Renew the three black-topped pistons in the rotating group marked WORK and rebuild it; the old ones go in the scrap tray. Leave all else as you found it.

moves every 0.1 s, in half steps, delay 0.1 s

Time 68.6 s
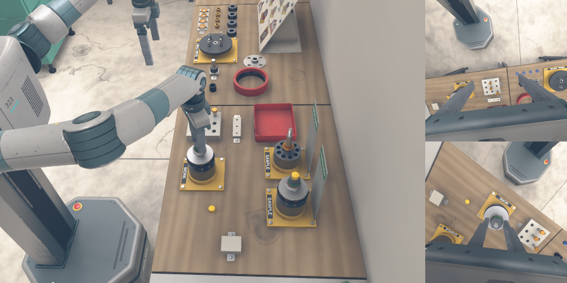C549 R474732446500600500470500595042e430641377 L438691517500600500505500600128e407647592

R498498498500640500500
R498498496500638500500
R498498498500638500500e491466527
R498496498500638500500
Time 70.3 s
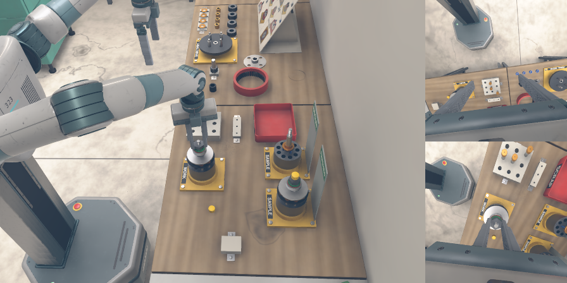C549 R474732446500600500599500515029e426628385 L437691517500600500505500600128e407647592

R498498498500414500500
R498498498500382500500
R498498498500370500500
R498498498500368500500
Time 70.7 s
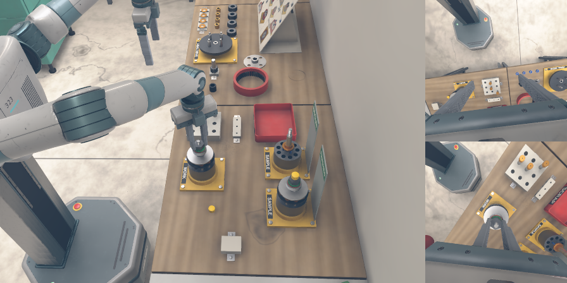C549 R474732446500600500586500551029e427631383 L438691517500600500505500600128e407647592

R498498498500366500500
R498498498500366500500
R498498498500366500500e511536487
R498498498500366500500
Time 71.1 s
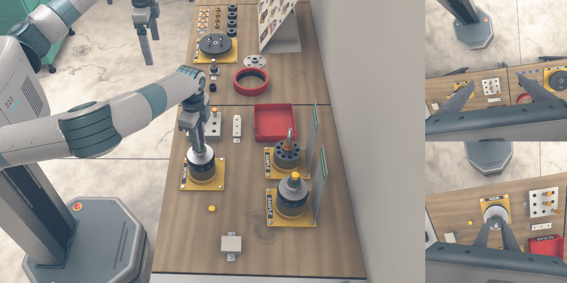C549 R474732446500600500526500597029e429637378 L438691517500600500505500600128e407647592

R498498498500366500500
R498498498500364500500
R498498498500364500500
R498498498500366500500e508528495
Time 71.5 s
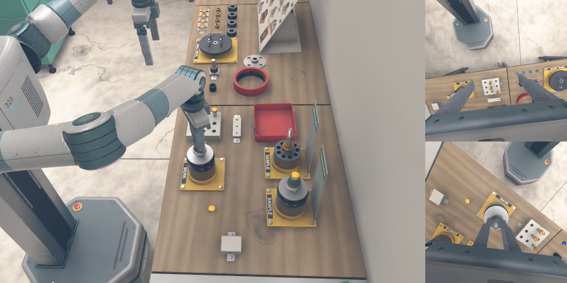C549 R474732446500600500451500587029e430643376 L438691517500600500505500600128e407647592

R498498498500366500500
R498498498500366500500
R498498498500366500500
R498498498500366500500
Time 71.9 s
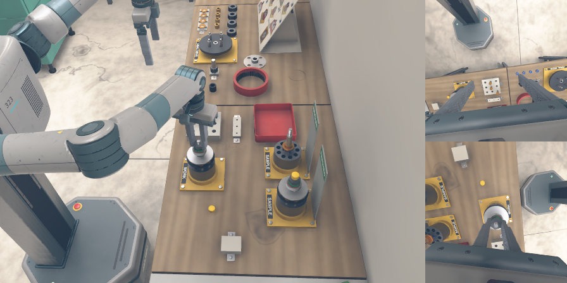C549 R474732446500600500404500527029e431647374 L438691517500600500505500600128e407647592

R498498498500366500500e506524501
R498498498500364500500
R498498498500364498500
R498498498500364498500
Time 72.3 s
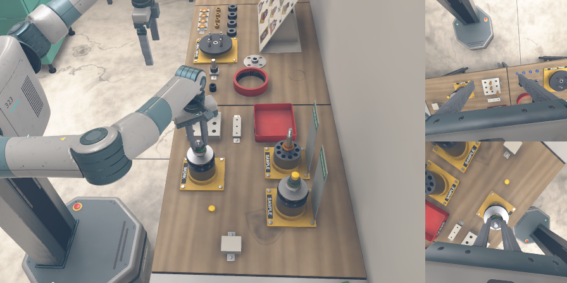C549 R474732446500600500413500451029e432651373 L438691517500600500505500600128e407647592

R498498498500366500500
R498498498500366500500e502518498
R498498498500366498500
R498498498500364498500
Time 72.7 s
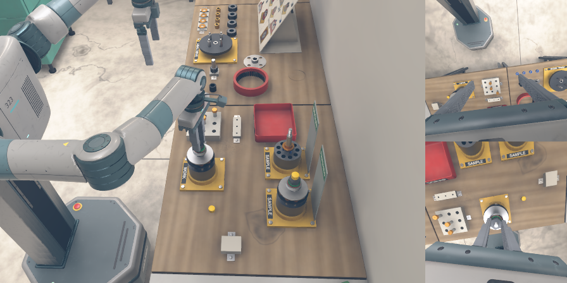C549 R474732446500600500472500404029e432654372 L438691517500600500505500600128e407647592

R498498498500372500500
R498498498500408500500
hold
hold
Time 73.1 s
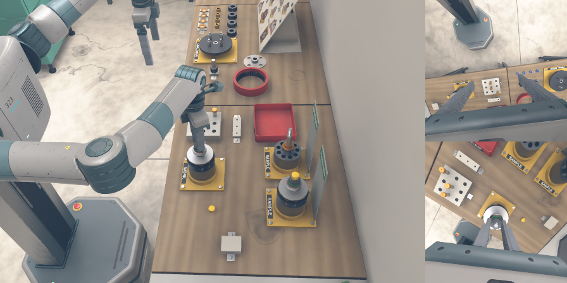C549 R474732446500600500543500410029e432657372 L438691517500600500505500600128e407647592

hold
hold
R498498498502500500513
hold
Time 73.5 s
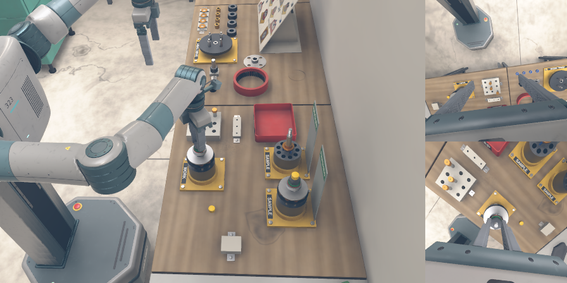C549 R474732446500600500549500413029e432657372 L438691517500600500505500600128e407647592

hold
hold
R498498498500506500500
R498498498500544500500
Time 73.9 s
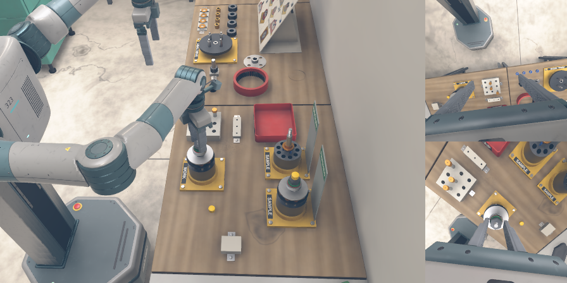C549 R474732446500600500549501413042e432657371 L438691517500600500505500600128e407647592

R498498498500588500500e499486506
R498498498500620500500
R498498496500634500500
R496498498500638500500
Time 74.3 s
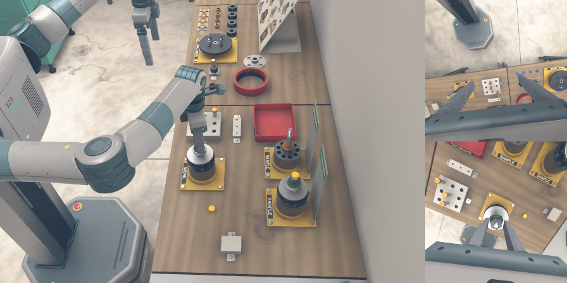C549 R474732446500600500512500401042e432655372 L438691517500600500505500600128e407648592

R498498496500640500500
R498498498500638500500e499482510
R498498498500638500500
R498498498500638500500
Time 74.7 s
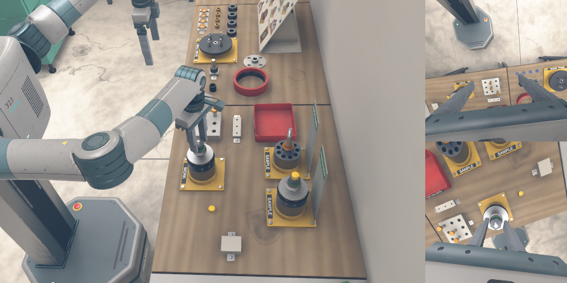C549 R474732446500600500437500422042e432653372 L438691517500600500505500600128e407648592

R498498498500640500500
R498498498500640500500
R498498498500638500500e497480510
R498498498500638500500
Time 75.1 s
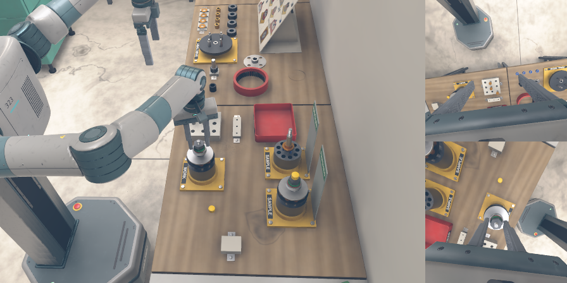C549 R474732446500600500400500491042e431649373 L438691517500600500505500600128e407647592

R498496498500638500500
R498498498500640500500e495474513
R496498498500640498500
R498498498500638498500
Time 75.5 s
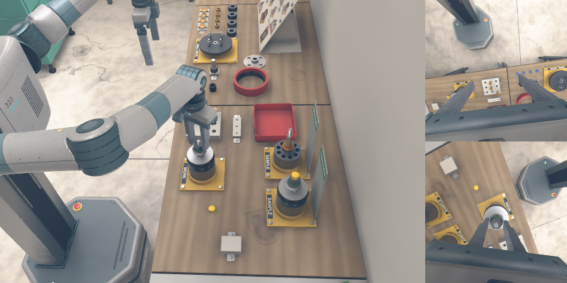C549 R474732446499600500425500566042e430645375 L438691517500600500505500600128e407647592

R496498498500638500500
R498498498500638500500
R498498498500640500500e492470519
R498498496500638500500
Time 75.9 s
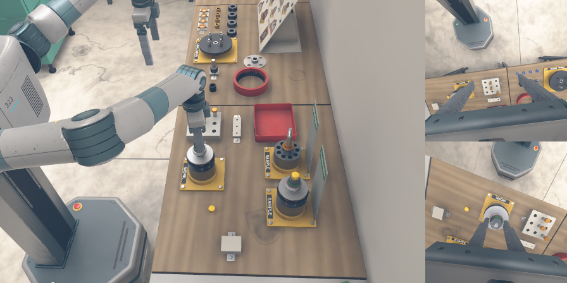C549 R474732446500600500495500600042e429640377 L438691517500600500505500600128e407647592

R498496498500638498500
R498498498500638500500
R498496498500638500500
R498498498500640500500e489466531
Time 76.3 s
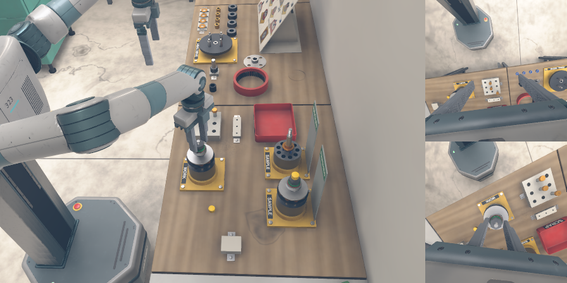C549 R474732446500600500569500573042e428634381 L438691517500600500505500600128e407647592

R498498498500632500500
R498498498500594500500
R498498496500550500500
hold
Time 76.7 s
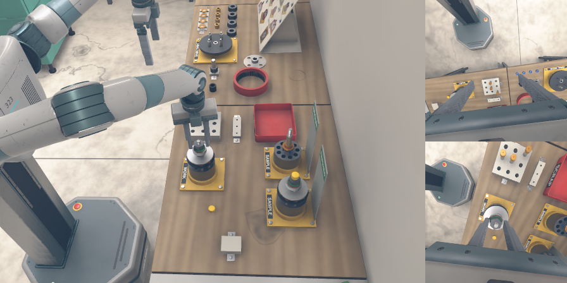C549 R474732446500600500600500507042e426628385 L438691517500600500505500600128e407647592

L498498496
R498498498
hold
R498498500500500500460
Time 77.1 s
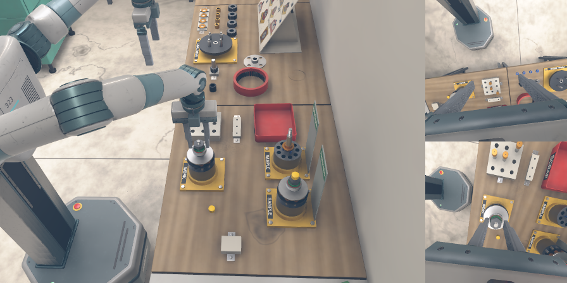C549 R474732446500600500600500499042e426627385 L438691517500600500505500600128e408647592

R498498498500500500460
R498498498500500500460
R498498498500500498490
R498498498500478498490
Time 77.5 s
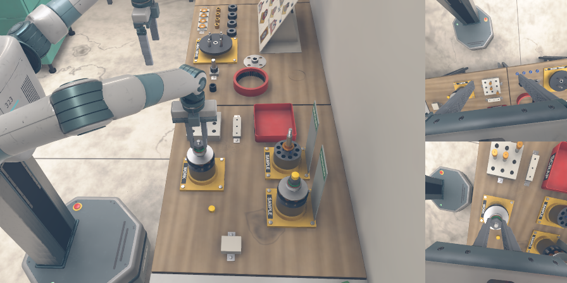C549 R474732446499600500600501499029e426627386 L437691517500600500505500600128e407647592

R498498498500436498490
R498498498500396500500
R498498498502374500500
R498498498502368500500
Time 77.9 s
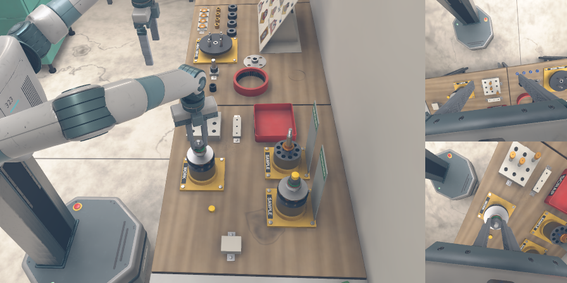C549 R474732446500600500593500537029e426630384 L438691517500600500505500600128e408647592

R498498498502366500500
R498498498502366500500
R498498498502366500500e510536483
R498498498502366500500
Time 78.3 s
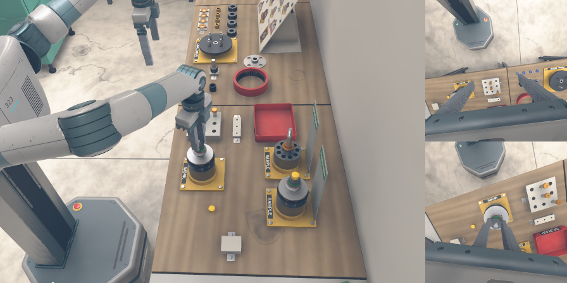C549 R474732446500600500541500591029e428636379 L438691517500600500505500600128e407647592

R498498498500366500500
R498498498500366500500
R498498498500364500500
R498498498500364500500
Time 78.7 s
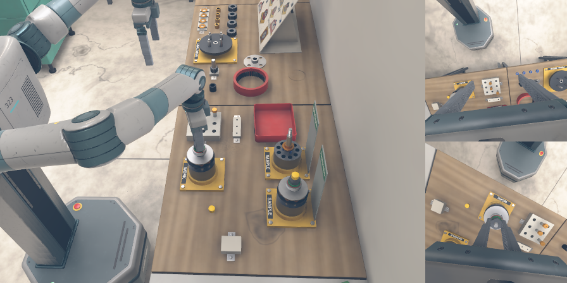C549 R474731446500600500465500594029e430641376 L438691517500600500505500600128e407647592

R498498498500364500500e507530493
R498498498500366500500
R498498498500366500500
R498498498500366500500
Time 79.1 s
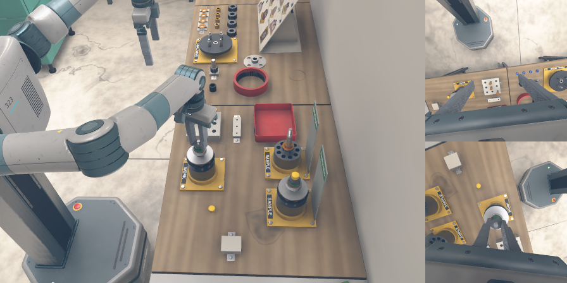C549 R474731446500600500409500541029e431646374 L438691517500600500505500600128e407647592

R498498498500366500500e506526497
R498498498500366500500
R498498498500366500500
R498498498500364500500
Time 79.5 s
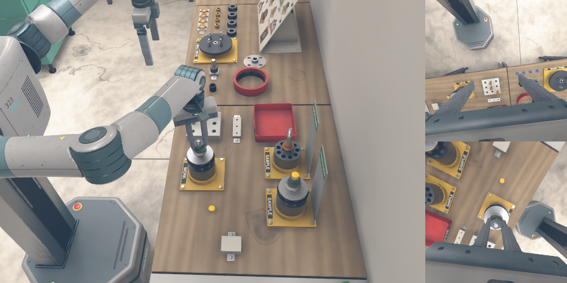C549 R474731446500600500406500466029e431650373 L438691517500600500505500600128e407648592

R498498498500364500500e504520500
R498498498500364500500
R498498498500366500500
R498498498500366500500
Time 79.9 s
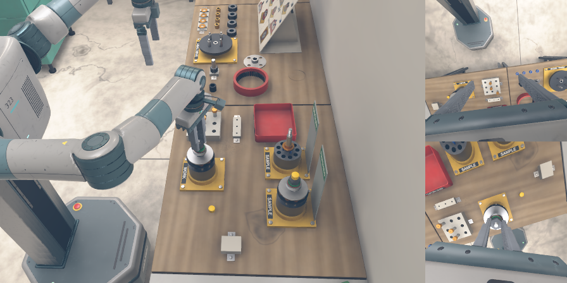C549 R474731446500600500458500409029e432653372 L438691517500600500505500600128e407648592

R498498498500366500500
R498498498500388500500
R498498498500430500500
hold
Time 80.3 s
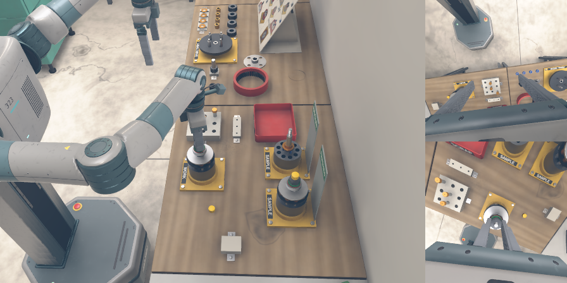C549 R474731446500600500528500404029e432657372 L438691517500600500505500600128e407648592

hold
hold
hold
R498498498500500500513
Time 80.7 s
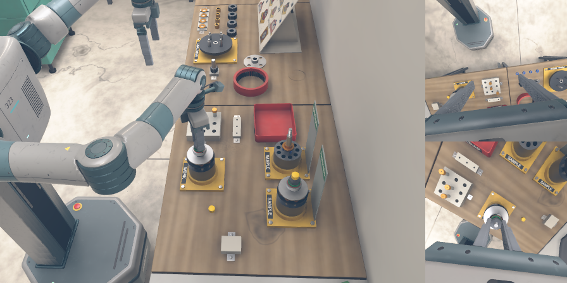C549 R474731446500600500535500406029e432657372 L438691517500600500505500600128e407648592

hold
hold
hold
R498498498500508498500
R498498498500544498500e501492506
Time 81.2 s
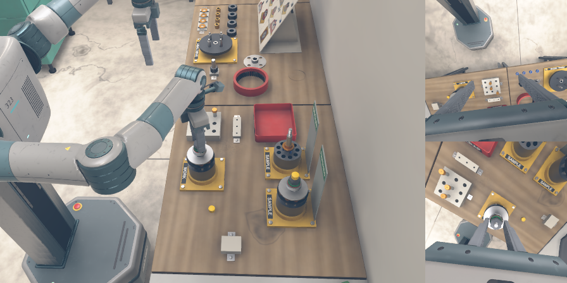C549 R474731446500600500535500406042e432657372 L438691517500600500505500600128e407648592

R498498498500588500500
R498498498500620500500
R496498496500634500500e499484506
R496498498500638500500
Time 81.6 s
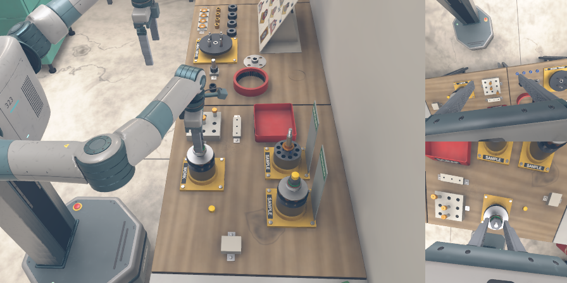C549 R474731446500600500487500401042e432655372 L438691517500600500505500600128e407647592

R498498498502638500500
R498498498502638500500e496482504
R498498498502638500500
R498498498500640500500
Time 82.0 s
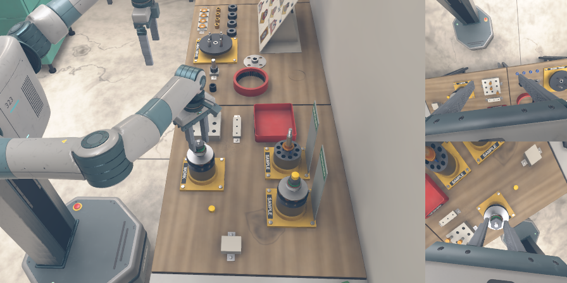C549 R474731446500600500420500441042e432652372 L438691517500600500505500600128e407647592

R498496498500640500500
R498498498500640500500
R498498496500638500500e497478510
R498498496500638500500
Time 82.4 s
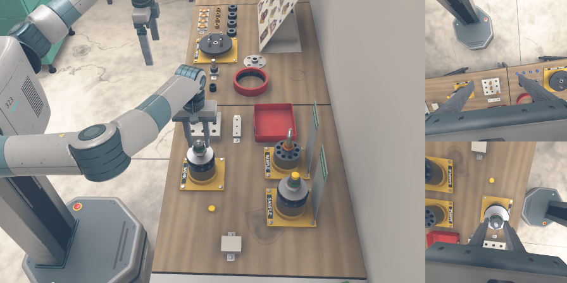C549 R474731446500600500402500517042e431648374 L438691517500600500505500600128e407647592

R498496498500638500500
R496498498500638500500
R498498498500638500500e494472515
R498498498500638498500
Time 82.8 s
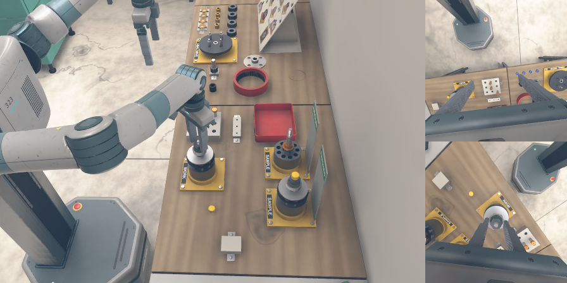C549 R474731446500600500444500583042e430644375 L438691517500600500505500600128e407647592

R498498498500640498500
R498498498500640500500
R498498498500640500500
R498498498502638500500
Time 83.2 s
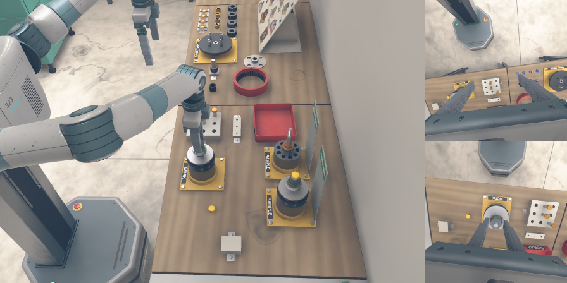C549 R474731446500600500521500598042e429638378 L437691517500600500505500600128e407647592

R498498498500638500500
R498498498500638500500e491466527
R496498498500638500500
R498496498500638500500
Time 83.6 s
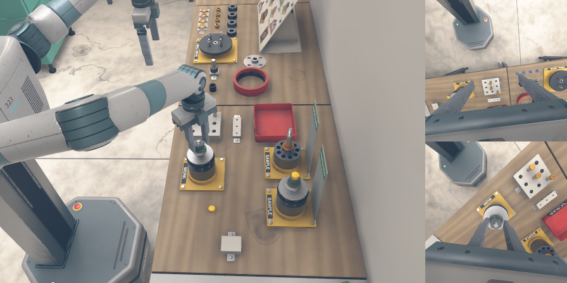C549 R474731446500600500585500553042e428633381 L438691517500600500505500600128e407647592

R496498498500632500500
R498496498500594500500
R498498496500552500500
hold
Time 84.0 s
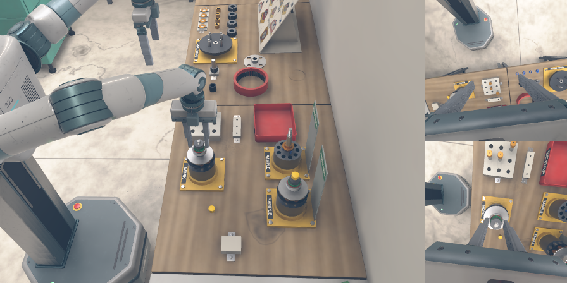C549 R474731446500600500599500487042e425627385 L437691517500600500505500600128e407647592

hold
hold
hold
R498498498500498500460
R498498498500500500460
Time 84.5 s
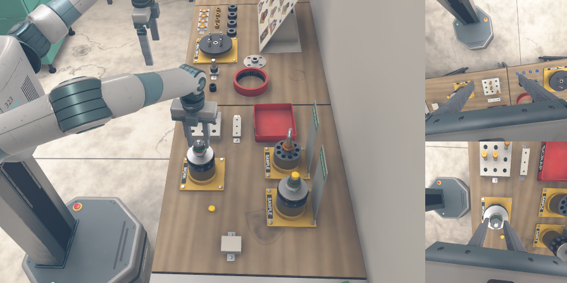C549 R474731446500600500599500483042e425626386 L438691517500600500505500600128e408647592

R498498498500500500460
hold
R498498498500476500500
R498498498500434500500
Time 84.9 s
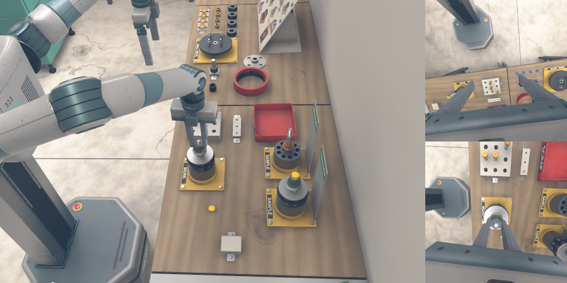C549 R474731446500600500599500484029e425626386 L437691517500600500505500600128e407647592

R498498498500396500500
R498498498500374500500
R498498498500368500500
R498498498500366500500
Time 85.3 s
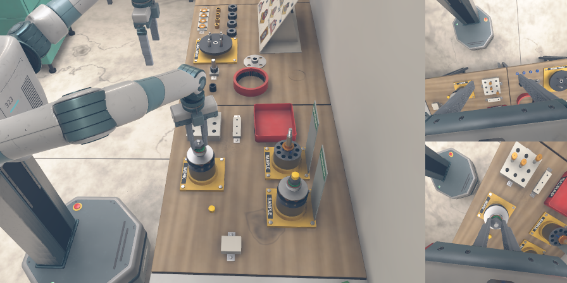C549 R474731446500600500592500540029e427630383 L438691517500600500505500600128e407647592

R498498498500366500500
R498498498500366500500e510536485
R498498498500366500500
R498498498500364500500
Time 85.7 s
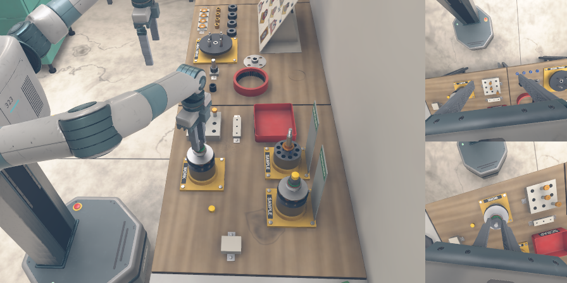C549 R474731446500600500537500593029e429637379 L438691517500600500505500600128e407647592

R498498498502364500500
R498498498500364500500
R498498498500366500500e507530491
R498498498500366500500
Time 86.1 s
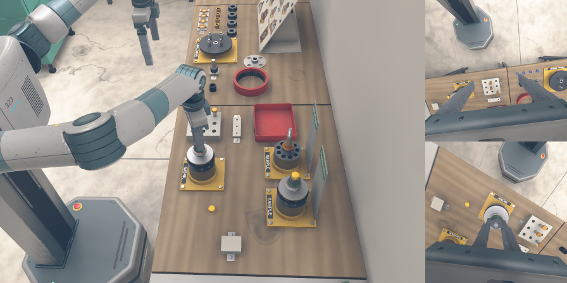C549 R474731446500600500461500592029e430642376 L438691517500600500505500600128e407647592

R498498498500366500500
R498498498500366500500
R498498498500366500500
R498498498500366500500e506524497
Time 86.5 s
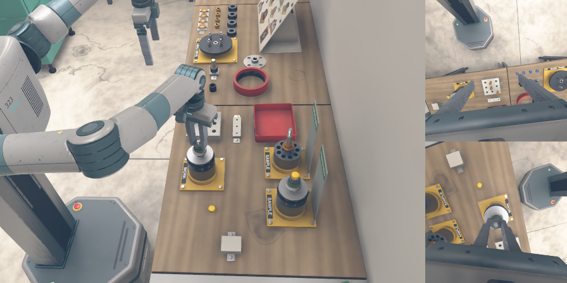C549 R474731446500600500407500538029e431646374 L438691517500600500505500600128e407647592

R498498498500364500500
R498498498500364500500
R498498498500364500500
R498498498500366500500
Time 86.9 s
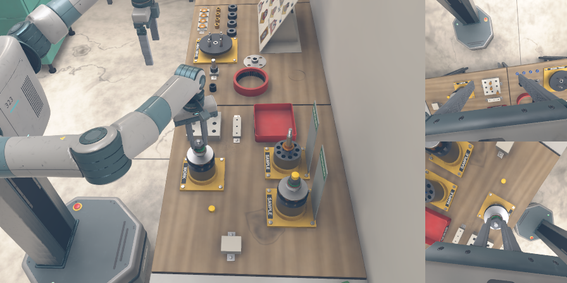C549 R474731446500600500408500461029e431650373 L438691517500600500505500600128e407647592

R498498498500366500500e504520500
R498498498500366500500
R498498498500366500500
R498498498500366500500
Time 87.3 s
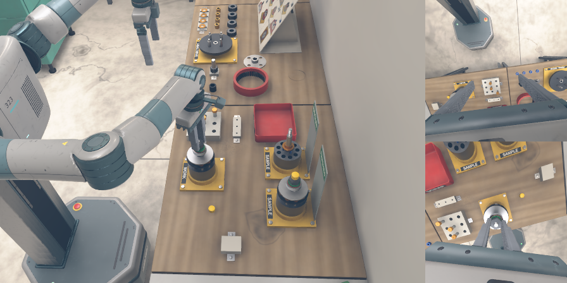C549 R474731446500600500461500408029e432653372 L438691517500600500505500600128e407647592

R498496498500388500500
R498492498500430500500
R498490496
hold
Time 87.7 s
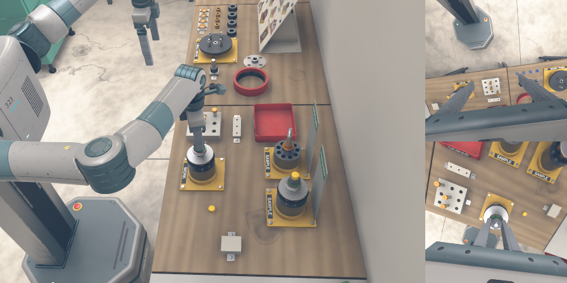C549 R474730446500600500518500402029e432656372 L438691517500600500505500600128e407647592

R498494498
hold
hold
R498472498
R495452492
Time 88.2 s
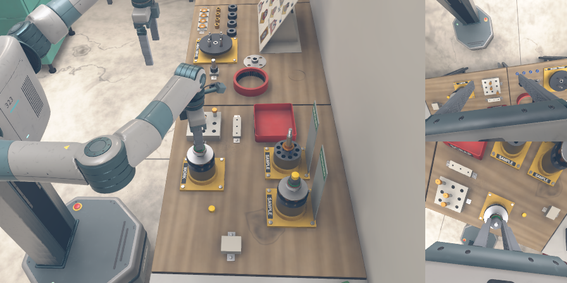C549 R474730446500600500520500402029e432656372 L438691517500600500505500600128e407647592

R486448463500502500500e485466469
R474468428500506500500
R467502401500512500500
R462534391500514500500
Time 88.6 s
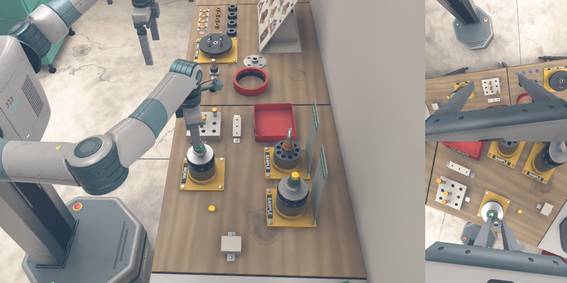C549 R472723439500600500518500402029e430651367 L437691517500600500505500600128e407647592

R465562395500516500500
R468580405500516500500
R469594417500518502500
R474604428500518502500
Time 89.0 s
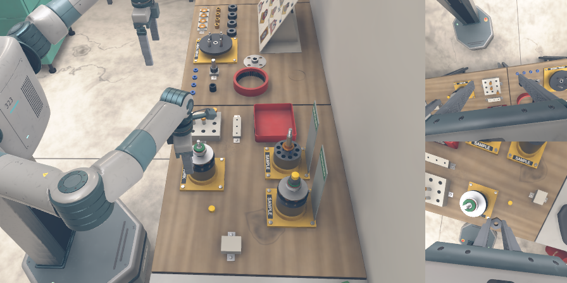C549 R467733422501600500509500400029e424656350 L438691517500600500505500600128e407647592

R478614442500516500500e486560459
R483618454500516500500
R486620467500514500500
R492616479500512500500
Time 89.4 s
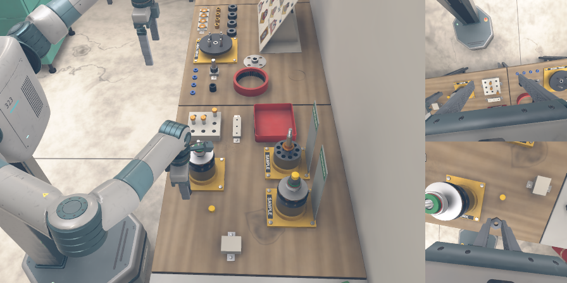C549 R463753413500600500499500400029e421665341 L438691517500600500505500600128e407647592

R495598488
R498572496500504498500
R496548500
R496530500
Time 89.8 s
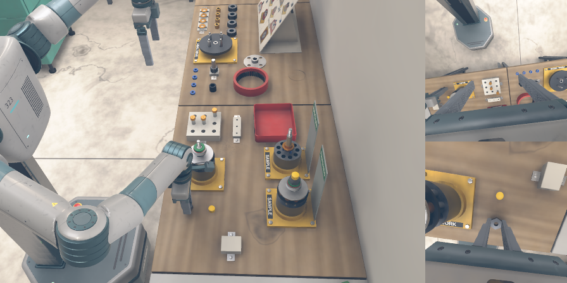C549 R463769411500600500495500400029e421675341 L438691517500600500505500600128e407647592

R496516500
hold
hold
R500500500500500500517
